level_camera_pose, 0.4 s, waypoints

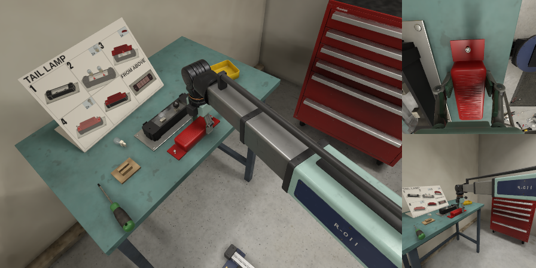R -45 711 609, 0 100 0, 75 0 -66, 57. Base. Camera 733, -5 78 62, 100 7 0
R489678402500600500575500434057 B500500500

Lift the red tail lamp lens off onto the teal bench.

R489678402500600500575500434080
